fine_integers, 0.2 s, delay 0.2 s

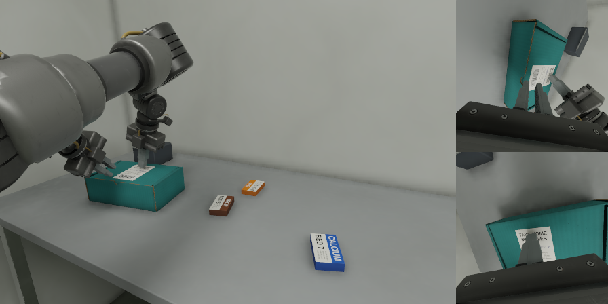R 687 -89 97, 15 32 -94, -13 -93 -34, 0. L 558 -59 121, 71 -10 -70, 69 -10 71, 13. Base. Camera -132 -576 403, 93 23 -29, 23 -97 -4
68734,-8898,9731,-27922,2144,-1768,0,55814,-5950,12133,18596,16111,6806,1300,0,0,0

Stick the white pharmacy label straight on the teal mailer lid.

65356,-8301,10740,-27914,2137,-1792,0,51623,-177,15512,18605,16158,6804,1300,-2,0,-4
